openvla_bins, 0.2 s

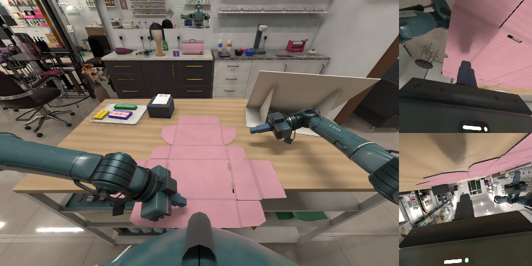R 223 -10 590, -95 22 21, -1 66 -75, 0. L -51 194 401, 52 57 64, -16 -66 73, 0. Base. Head 0 41. Camera 1297, 0 -75 -66

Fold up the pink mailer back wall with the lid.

128 128 128 128 128 128 0 128 129 128 128 128 127 0 128 128 128 128 128
